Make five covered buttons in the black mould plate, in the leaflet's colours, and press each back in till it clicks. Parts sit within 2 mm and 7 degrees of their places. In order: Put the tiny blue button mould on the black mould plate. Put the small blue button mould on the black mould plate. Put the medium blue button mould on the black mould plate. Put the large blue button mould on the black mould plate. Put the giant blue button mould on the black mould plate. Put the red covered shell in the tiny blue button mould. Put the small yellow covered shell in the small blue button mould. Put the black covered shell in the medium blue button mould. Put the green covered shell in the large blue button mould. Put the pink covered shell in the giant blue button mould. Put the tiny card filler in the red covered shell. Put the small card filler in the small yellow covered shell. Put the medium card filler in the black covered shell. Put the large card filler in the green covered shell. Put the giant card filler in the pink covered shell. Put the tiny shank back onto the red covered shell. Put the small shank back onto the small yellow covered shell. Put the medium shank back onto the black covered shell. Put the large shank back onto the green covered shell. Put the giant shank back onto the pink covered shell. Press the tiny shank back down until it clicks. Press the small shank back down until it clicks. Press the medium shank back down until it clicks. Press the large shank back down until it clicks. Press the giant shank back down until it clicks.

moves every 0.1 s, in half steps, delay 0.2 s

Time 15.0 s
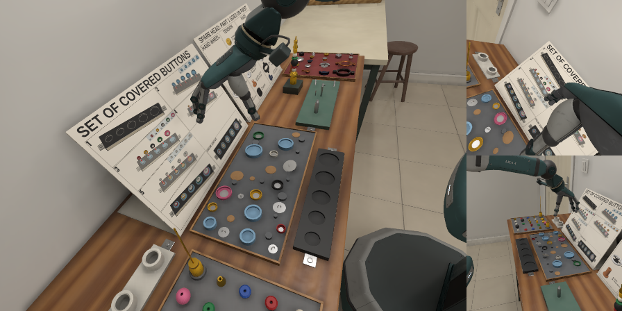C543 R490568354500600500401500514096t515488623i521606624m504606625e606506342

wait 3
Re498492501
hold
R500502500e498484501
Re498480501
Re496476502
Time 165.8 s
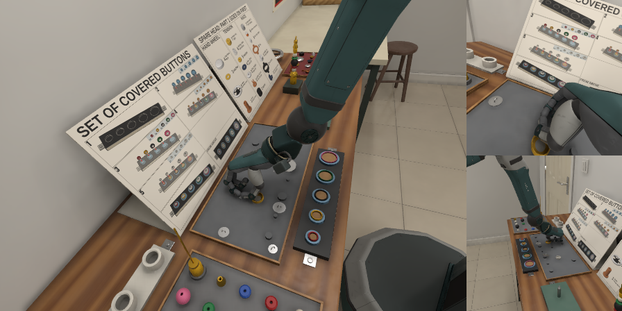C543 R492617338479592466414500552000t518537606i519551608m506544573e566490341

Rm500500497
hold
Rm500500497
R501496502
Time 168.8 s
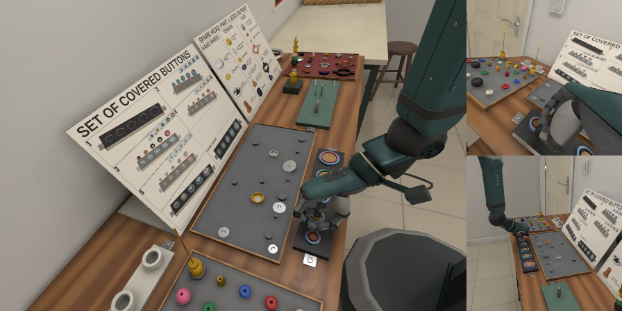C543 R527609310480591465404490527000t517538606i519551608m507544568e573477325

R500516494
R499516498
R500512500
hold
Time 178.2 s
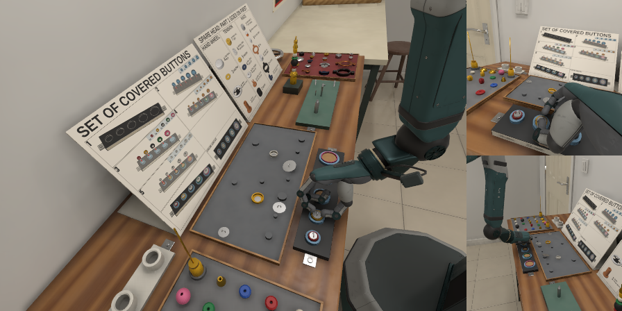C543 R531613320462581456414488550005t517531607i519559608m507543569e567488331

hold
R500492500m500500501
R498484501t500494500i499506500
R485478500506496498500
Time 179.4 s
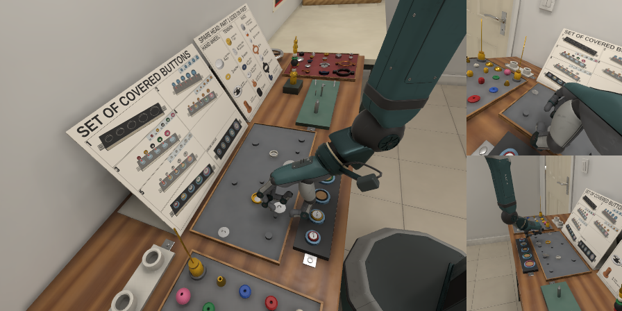C543 R511608318477592469406487531014t517526606i517568608m506543574e571478331

R415498494524476490500
R423500493521478489500
R435502495518480490500
R446506496513484495500
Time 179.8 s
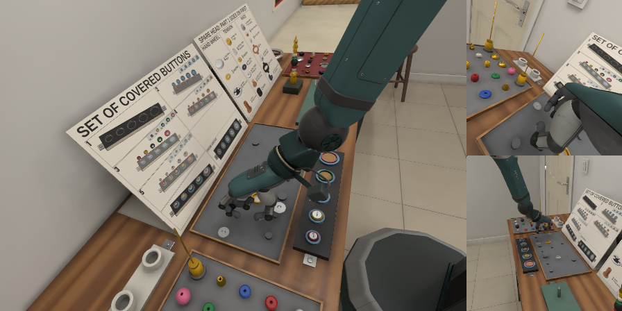C543 R493608317490598483401492512014t517526606i517568608m506543574e570481330

R460510497509488496500
R473514498507492497500
R484516498
R493512499
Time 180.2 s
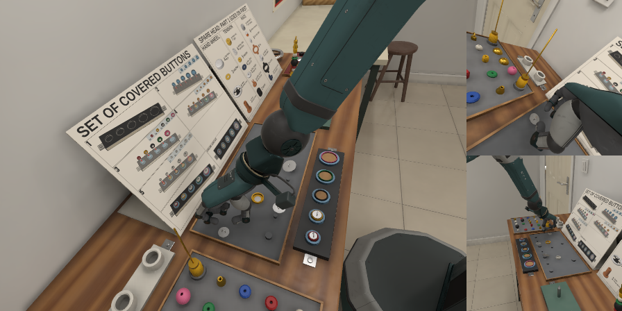C543 R483609317497600492400497501014t517526606i517568608m506543574e567487329

R498506501501500502500
hold
R503502501500500500500
R500500500
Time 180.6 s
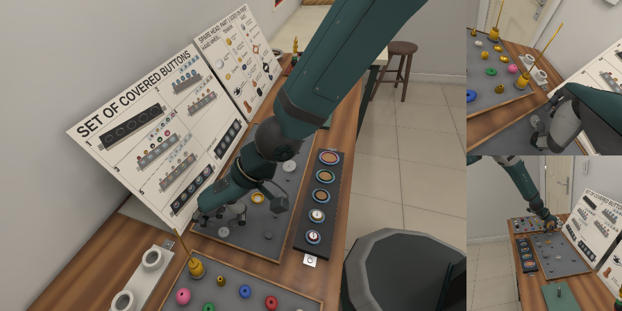C543 R482612316497600493400497499014t517526606i517568608m506543574e566490329

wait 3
R499506498
R501514497
R500522496
R498522496500498500500
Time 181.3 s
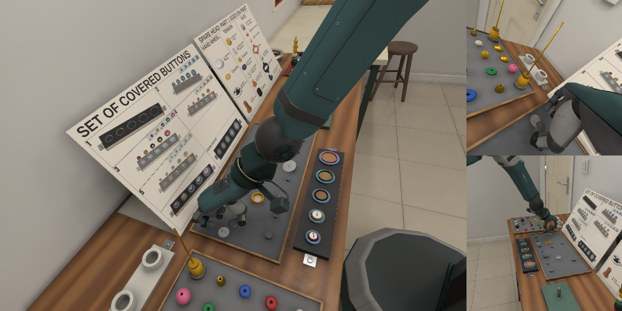C543 R482612316497600493400497499014t517526606i517568608m506543574e565491329

R499520498
R500514500
R500508500
R500504500
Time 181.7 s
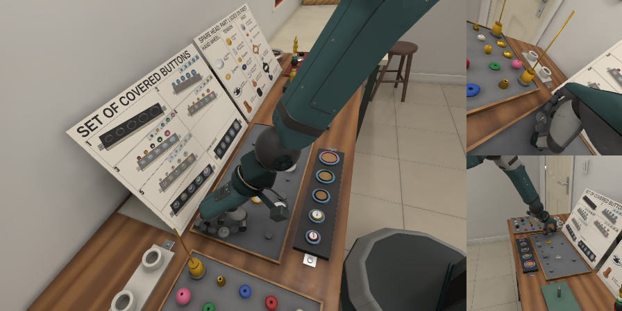C543 R482617316497600493400497499014t517526606i517568608m506543574e564494329

Rt500505500i500495500
R500504500500500500500
Ri500495500
Rt500500501i500499500
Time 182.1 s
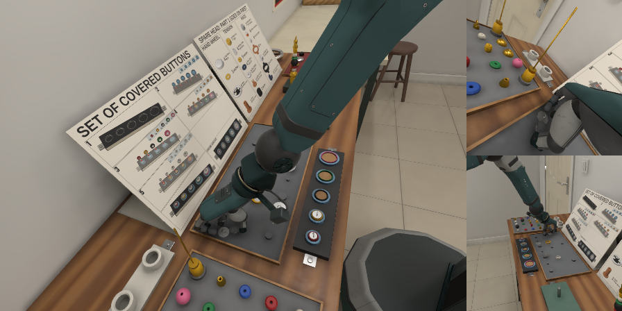C543 R482618316497600493400497499013t517527606i517567608m506543574e564495328

Rt500500499i500497499m500500499
Ri501497498m500500497
Rt500502499i501496498m500500497
Rm500500497
Rm500500497
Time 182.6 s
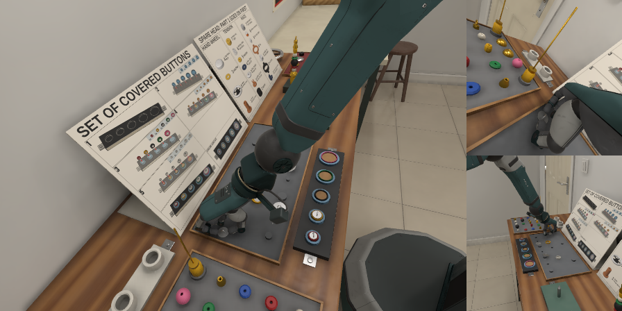C543 R482618316497600493400497499010t517529606i518564608m506543572e564495328

Ri500496499m500500497
hold
Rm500501498
R501498502
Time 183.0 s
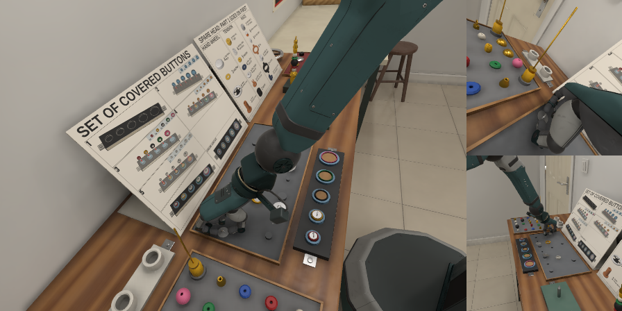C543 R482618316497600493400497499009t517529606i518564608m506543568e564495328

R501490502
R503478501
R507466501
R519460505
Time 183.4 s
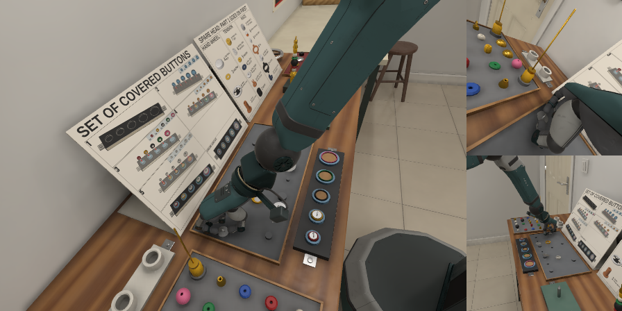C543 R482616316497600493400497499010t517529606i518564608m506544567e564495329

R535462511500502500500
R555474518
R573486524500504500500
R585494527
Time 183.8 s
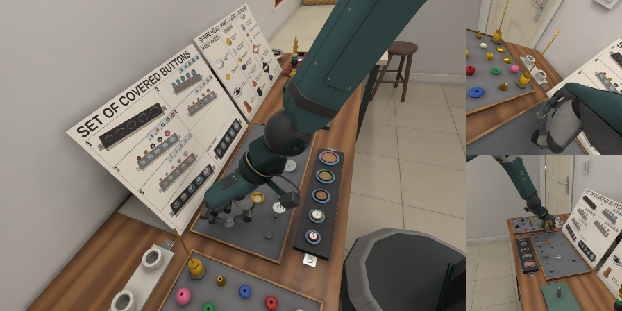C543 R487609317496600493400496500010t517529606i518564608m506544567e567486329

R592498529499504498500
R595500530499504498500
R595502530499506498500
R595502530499506498500
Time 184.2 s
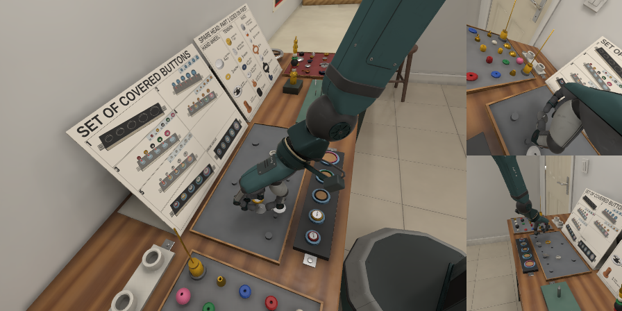C543 R505607323496600493400496502010t517529606i518564608m506544567e572477332

R592500529499506498500
R582500526
R570502523502504499500
R556504520500504500500
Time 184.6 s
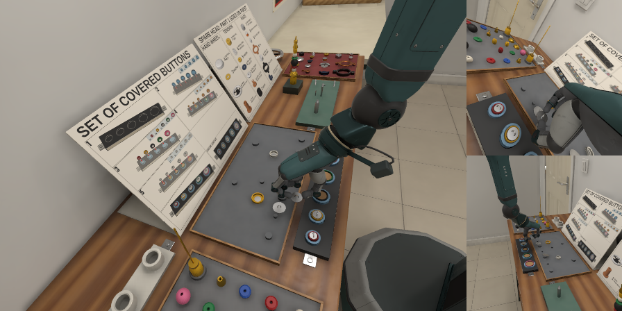C543 R525607329496600493400496507010t517529606i518564608m506544567e576471334

R546504516499504498500t500501499i500497499
R532506510m500500501
R521508509500502500500
R510508504
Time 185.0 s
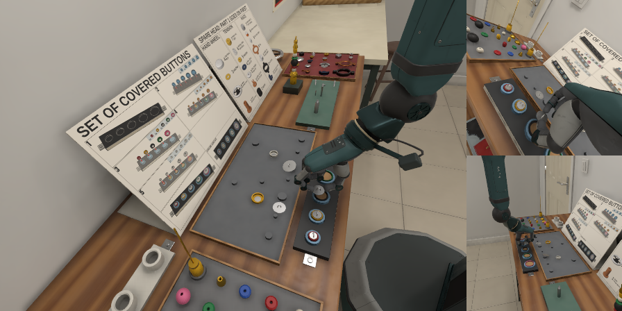C543 R536608332496600493401497509010t518529606i518564608m506544567e577469337

R503506503
hold
R500500500
hold
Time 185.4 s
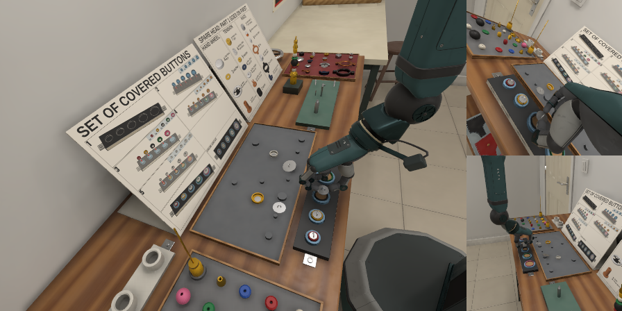C543 R538610333496600493401497510010t518529606i518564608m506544567e576470337

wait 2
R499506503
R499510503499502503500
R499514503498504505500
R501516502499504507500
R501514502498502505500
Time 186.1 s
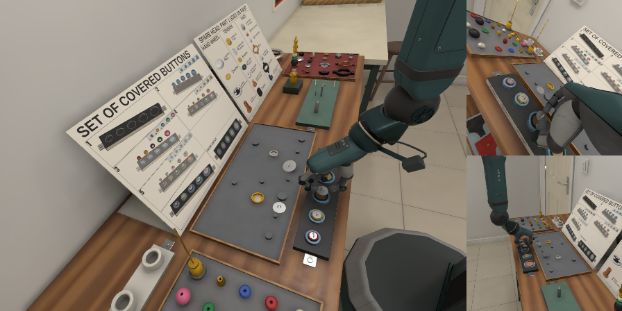C543 R538610333495600493401496511010t518529606i518564608m506544567e576472337

R503510501500502504500
R500506500499502503500
Ri500498499
Rt500501500i500499500
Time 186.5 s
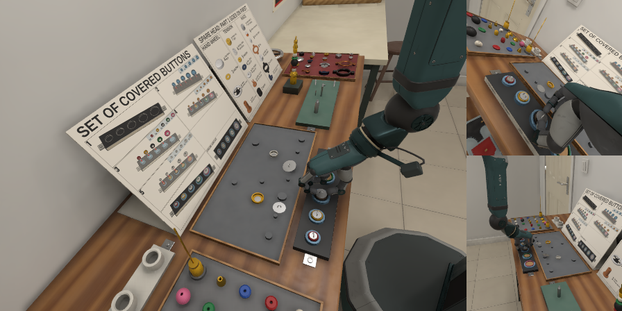C543 R538613333491599492401492513010t518529606i518564608m506544567e573475338

Rt500499500i500501500
Rt500496500i500503500
Rt500495501i500504500
Rt499497500i499504500
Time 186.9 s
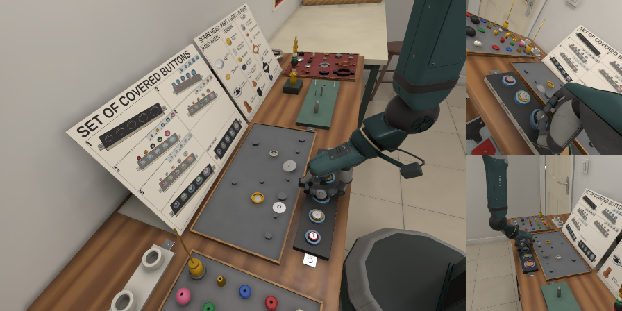C543 R538614333491599492401492513010t518529606i518564609m506544567e573476338

Rm500500501
Rm500499504
R500498500i500500499m500499505
Rm500500504
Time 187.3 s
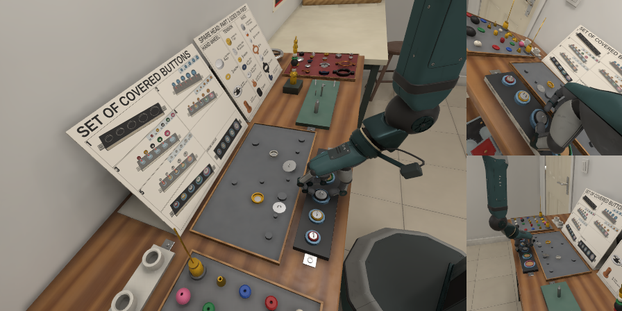C543 R538614333491599492401492513016t517525606i517568609m506544568e573476338

R502492499m500500503
R500486500
R491478499504496500500
R481476497506490500500t500498500i500502500
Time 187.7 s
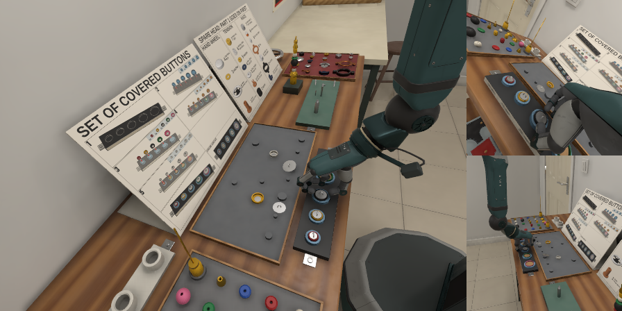C543 R538613333491599492401492513016t517525606i517568608m506543573e573475338

R471480493510486498500
R464486491513482499500
R457492490517478499500
R450494488519476499500
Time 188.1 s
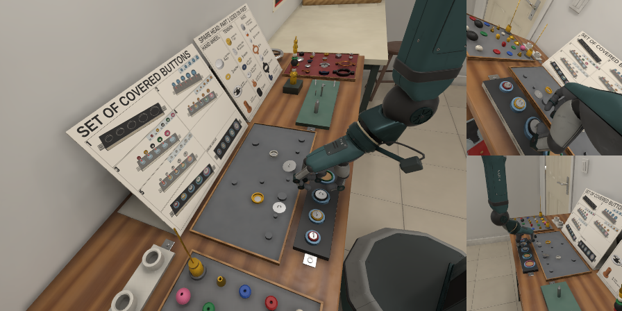C543 R534609333492600495401492507018t517524606i517570608m506543574e576471337

R447498487519474499500
R450500488519474499500
R457502490517478499500
R461504490513482499500
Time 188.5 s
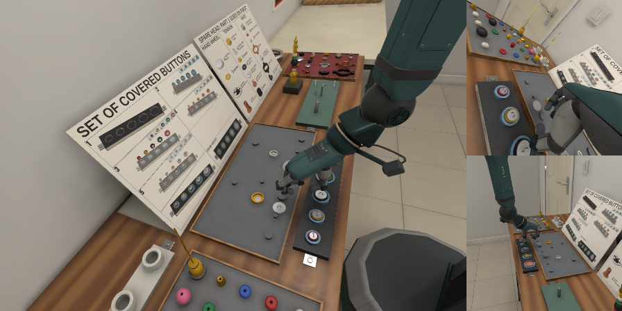C543 R524608331492599507401493489019t517523606i517570608m506543574e576471335

R468508492511484500500
R475510493509486501500
R485514495506492500500
R490514498504496498500
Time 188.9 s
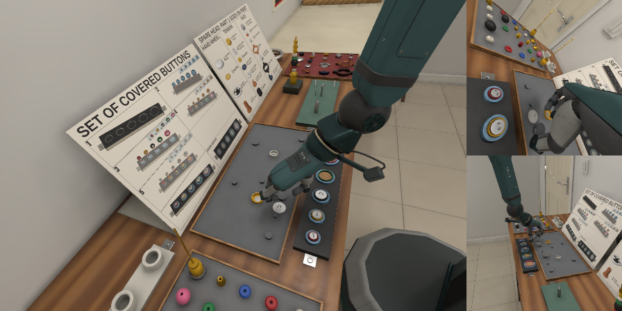C543 R516609330492598516404496474019t517523606i517570608m506543574e574473333

R496510500
R500506500
R502504499501500502500
hold
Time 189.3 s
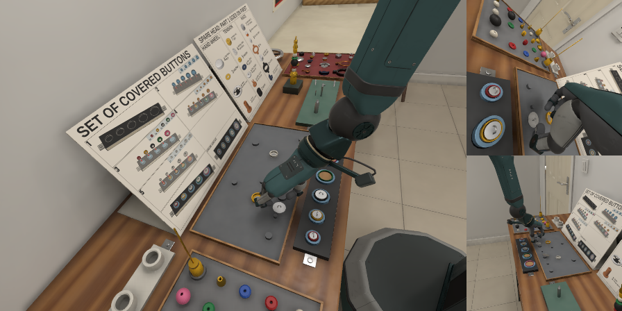C543 R513611329492598519405498469019t517523606i517570608m506543574e573476333

R500500500500500500500
hold
hold
hold
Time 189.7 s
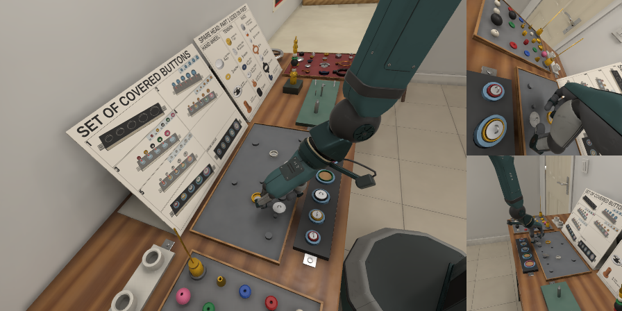C543 R513612329491598519405497469019t517523606i517570608m506543574e572477333

R501506502
R499514503
R499520503
R499522503
R498520501
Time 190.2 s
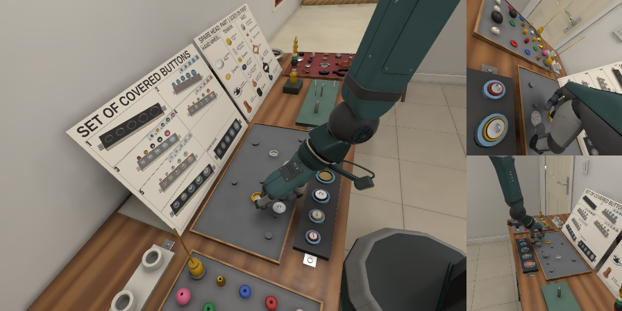C543 R513614329491598519405498469019t517523606i517570608m506543574e572478333

R498514501
R500510500
hold
hold
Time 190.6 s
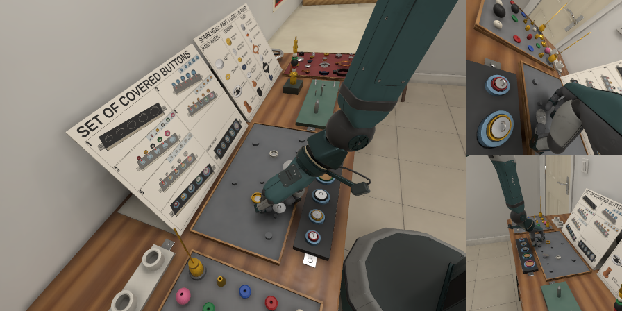C543 R513617330491598519405497470019t517523606i517570608m506543574e570481333

Rt501505500i500495500
hold
hold
Ri500497500
Rt500499500i500500501
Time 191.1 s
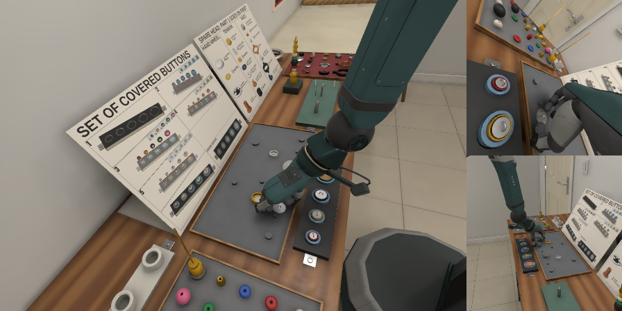C543 R513617330491598519405497470014t517526606i517567607m506543574e569482333

Rt500500499i500498499m500500499
Rm500500497
Rt500502499i500497499m500500497
Rm500500497
Rm500500497
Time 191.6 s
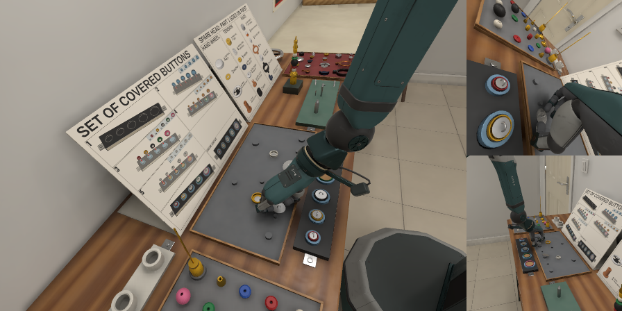C543 R513617330491598519405497470013t517526606i518565607m506543573e569482333

Rm500500497
Rm500500497
R500498500
R503490501
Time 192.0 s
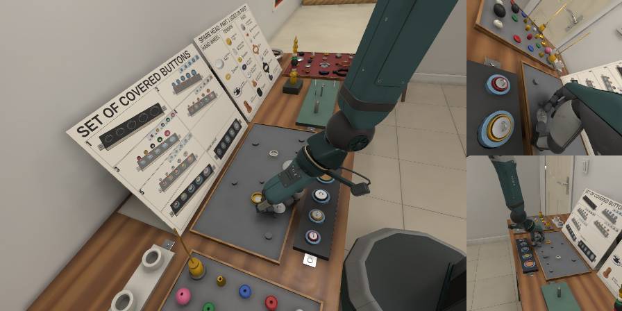C543 R513617330491598519405497469013t517527606i517566607m506543569e569482333

R503478501
R505468502
R515462509500502500500
R529462518500504500500
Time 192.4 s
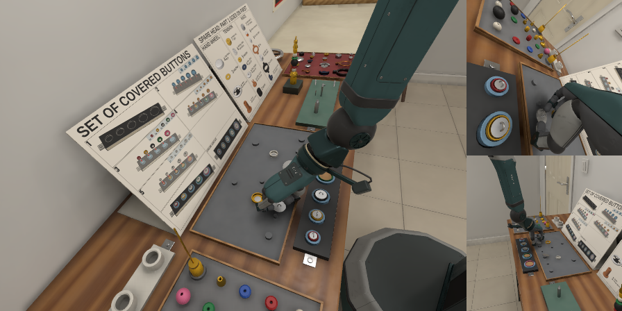C543 R513615330491598519405497469013t517527606i517566608m506543567e570480333

R546472528500506500500
R561484537500508500500
R571494546500512500500
R576500548500512500500
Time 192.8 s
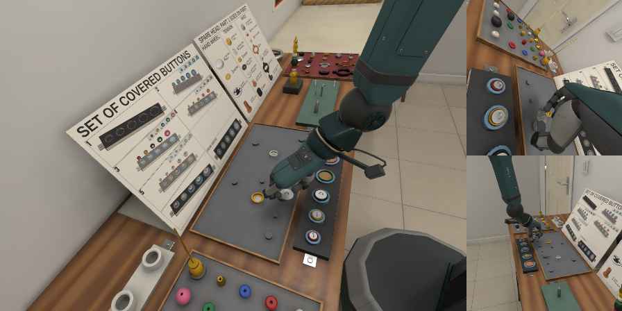C543 R519608333491598519404497472013t517527606i517566608m506543567e575472335

R573500545500512500500
R562502539499510498500
R550504531501508497500
R539504527502508499500
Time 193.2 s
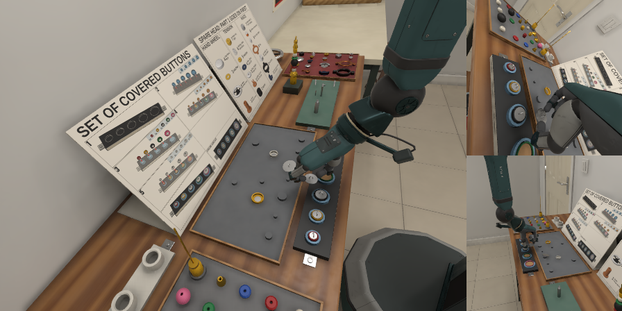C543 R534607342492598520402497480013t517527606i517566608m506543567e578469340

R527506519500506500500
R519508514
R509508507
hold
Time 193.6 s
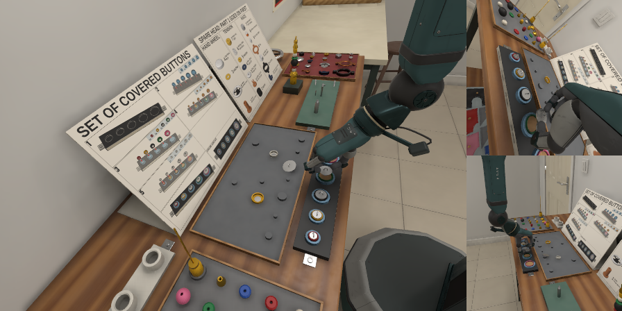C543 R543608347494598520401497485013t517527606i517566608m506543567e578469344

R501502502500500500500
hold
hold
hold
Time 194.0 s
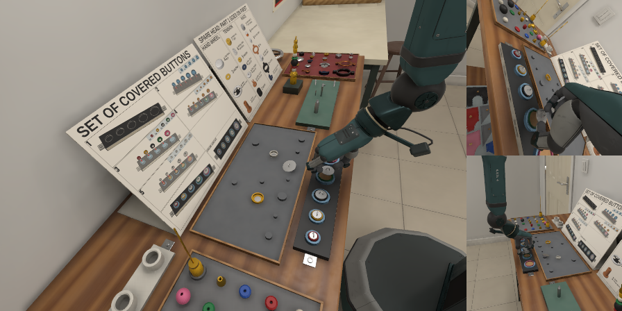C543 R544609348494598520401497486013t517527606i517566608m506543567e578470345

hold
R498510501
R499518503
R499520503
R501516502
R500510500
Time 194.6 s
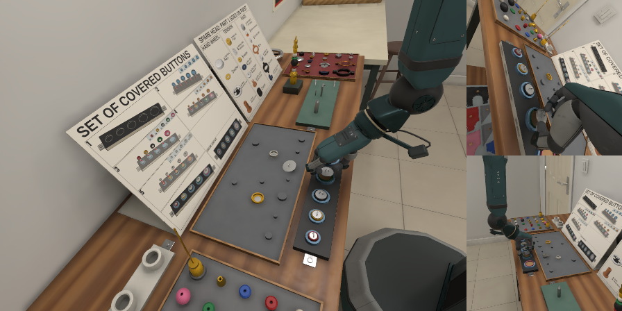C543 R544611348494598521401497486013t517527606i517566608m506543567e576471345

R500504500t500501500m500501500
Rt500501500i500499500m500501500
Rt500499500i500501500m500499500
Rt500496501i500504500m500499500
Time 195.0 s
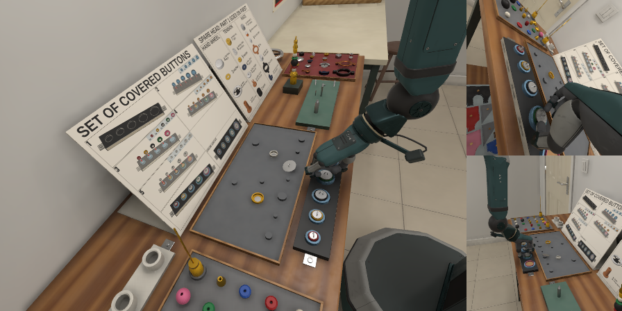C543 R544613348495598521401497486013t517527606i517566608m506544567e575474345

Rt500495501
Rt500498500
Ri500502500m500500502
R500498500t500500499m500500505
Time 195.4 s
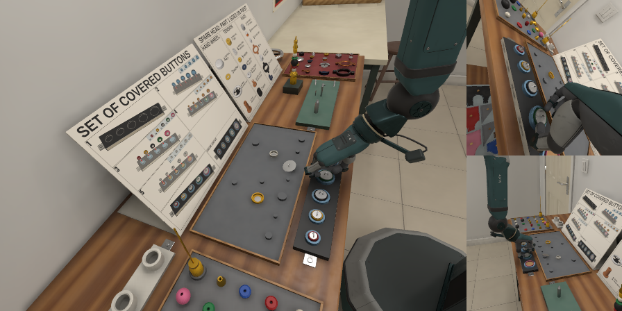C543 R544613348495598521401497486017t517524607i517569608m506543567e575474345

Rm500500505
Rm500501504
R501492502m500501503
R499484503t499497500i499503500
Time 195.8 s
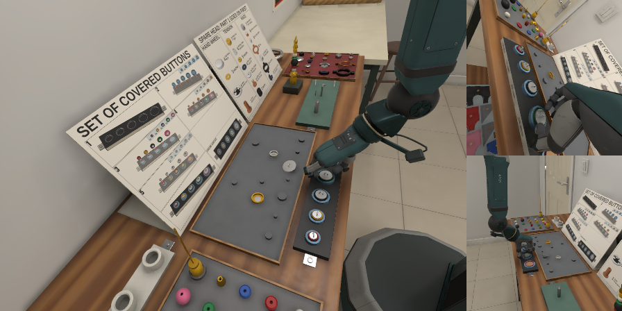C543 R544613348494598521401497486019t517523606i517571608m506543571e575474345

R495480504497504497500
R488478507493510494500t500498500
R481482512489516494500
R476486514486520493500
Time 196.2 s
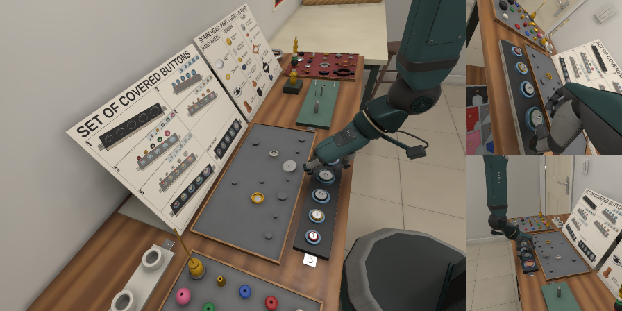C543 R544611348495598520401498487023t516521606i517573608m506544574e577471345

R471492519485522491500
R469494519485526489500
R467498520484528487500
R467500520484528487500
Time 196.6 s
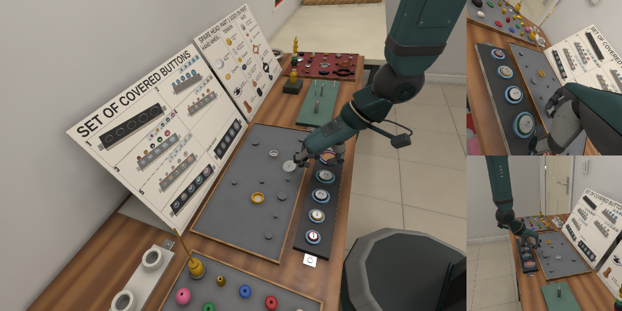C543 R539608351503599511400503501023t517520606i516574608m506544574e580467347

R467500520485528489500
R467500520485528489500
R471502519487524490500
R475504517490520491500
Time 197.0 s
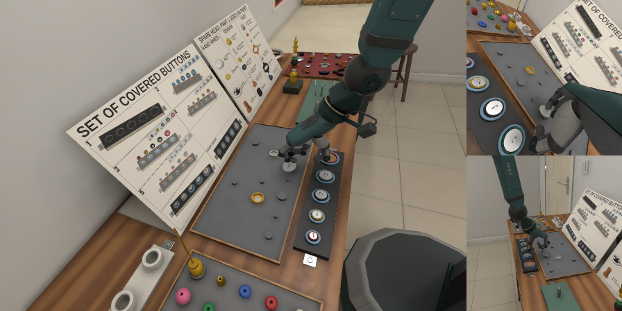C543 R533608354513599497403513520023t517520606i516574608m506544574e580467349

R480504515491518493500
R485506511493514494500
R490508508497510497500
R492508506497506499500
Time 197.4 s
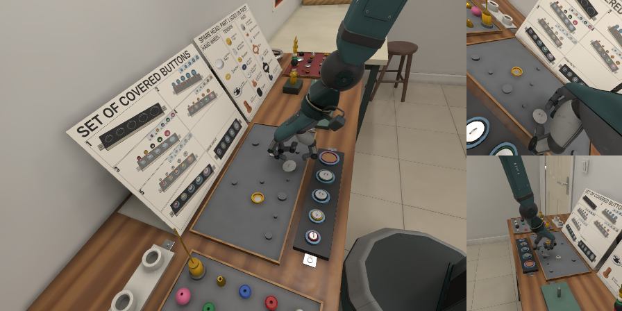C543 R527608357518597486408522534023t517520606i516574608m506544574e579470351

R495506504
R499506503
R500502500500500500500
R500500500
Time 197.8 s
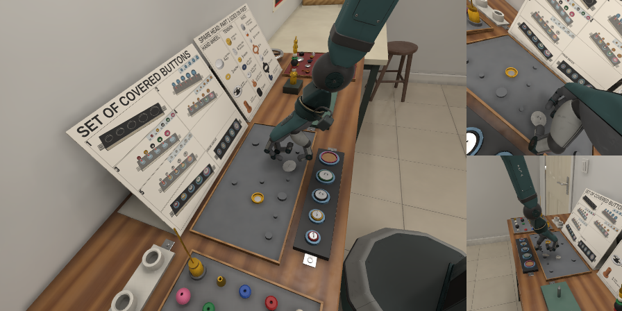C543 R525610358519597483411524538023t517520606i516574608m506544574e577472352

hold
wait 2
R500506500500502500500
R500514500498504501500
R498522501498506501500
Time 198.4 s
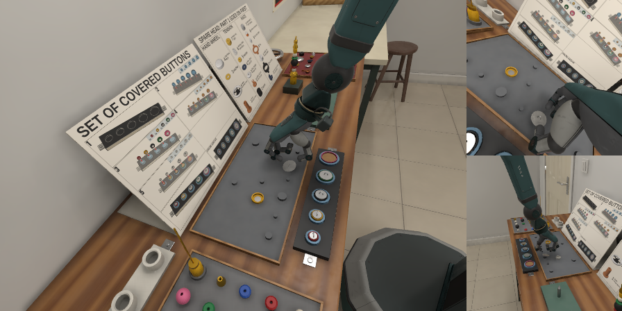C543 R525610358519597483411524538023t517520606i516574608m506544574e577472352

R498524501499506503500
R500522500499504503500
R500514500499504503500
R500508500
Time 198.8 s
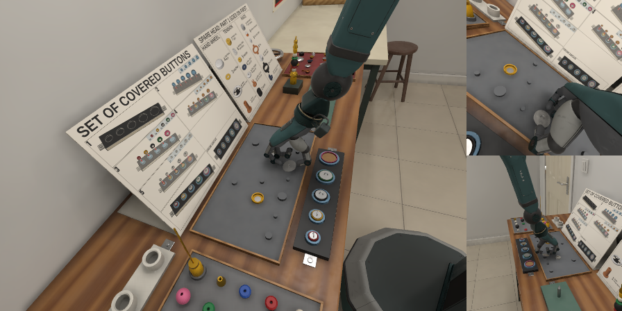C543 R525615358517597481412524541023t517520606i516574608m506544574e575475353

R501504502
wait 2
R502502499t500505500i500496500
hold
Ri500496500
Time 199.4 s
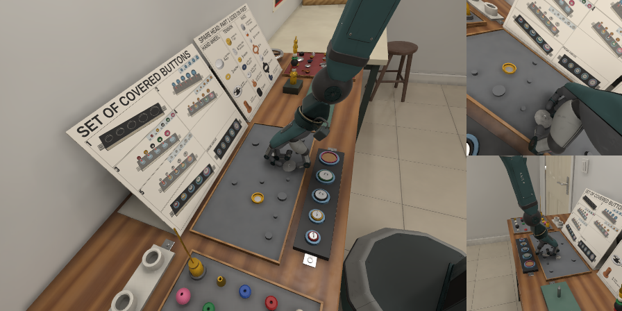C543 R525616358516597480412523542023t517520606i517573607m506544574e574477353

Rt500499500i500499501
Rt500500499i500499500m500500499
Ri500498499m500500497
Rt500502500i500497500
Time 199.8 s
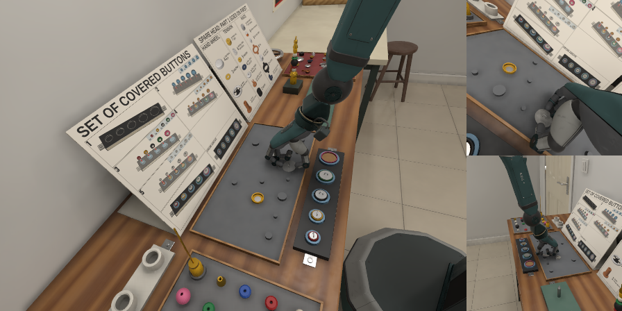C543 R525616358516597480412523542018t517524606i517570607m506544574e574477353

Rm500500497
Ri500497500m500500497
Rm500500497
Rt500502499m500500497
